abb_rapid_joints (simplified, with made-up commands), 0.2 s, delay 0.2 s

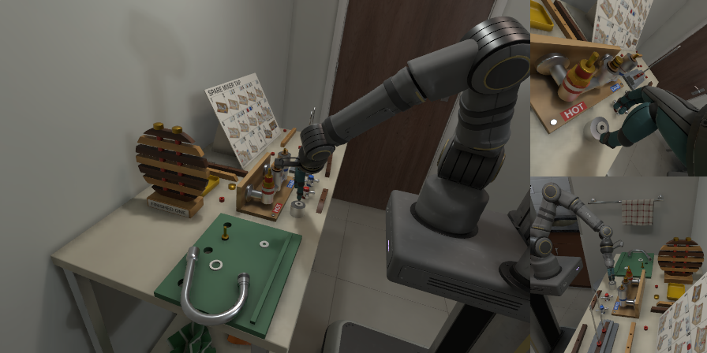R joints -72 30 -57 122 -17 44 106, 418 20 80, 0 0 -100, 26 -97 0, 46, tips 13 10 105, 20 68 106, 6 68 105. Torso joints 573. Base. Camera 303 693 493, 27 -83 -49, -94 -34 6
MoveAbsJ [-71.5,30.1,-56.9,121.8,-17.4,44.0,106.2], v10, fine, tool0;
g_MoveTo 46.0;
Set_thumb [12.8,9.6,104.8];
Set_index [20.2,68.5,105.6];
Set_middle [5.7,68.0,105.2];
Set_torso [573.5];
Set_base [0.0,0.0,0.0];

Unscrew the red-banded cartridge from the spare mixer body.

MoveAbsJ [-59.2,36.7,-53.9,95.3,-8.7,66.3,100.2], v600, fine, tool0;
g_MoveTo 45.9;
Set_thumb [13.0,9.8,104.8];
Set_index [20.2,68.3,105.6];
Set_middle [5.7,68.1,105.2];
Set_base [0.0,0.2,0.0];
